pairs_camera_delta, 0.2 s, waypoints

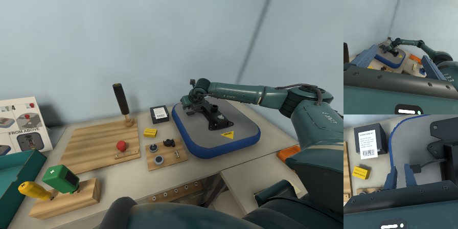R 87 -41 670, -19 33 92, 93 -24 28, 20. L -317 -75 153, 82 -30 49, 57 39 -72, 110. Base. Head -21 39. Camera 569, 0 -78 -63

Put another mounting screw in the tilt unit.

R: position x=-49 y=+27 z=-18 rotation rx=-0.4 ry=-0.5 rz=-0.3 | L: position x=+0 y=+0 z=+0 | base forward=+0 left=+0 turn_left=+0.0 | head pan=+0.1 tilt=-0.2
